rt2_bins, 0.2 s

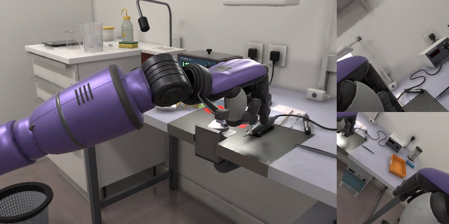R 757 -109 184, 0 0 -100, 100 0 0, 168, tips 26 -18 216, 37 182 218, 7 183 219, -22 184 213, -49 181 180. L 1185 303 54, 61 -4 -79, -79 5 -61, 0, tips 37 -77 140, 31 -82 217, 10 -76 130, -18 -70 116, -39 -68 104. Camera 474 -143 352, 61 72 -33, 76 -65 -1

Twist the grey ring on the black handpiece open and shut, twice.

0 128 128 128 128 128 128 0 128 128 128 128 128 128 128 128 128 128 128 128 128 128 128 127 136 137 128 128 128 255 128 128 128 127 126 129 128 128 128 128 128 128 128 128 128
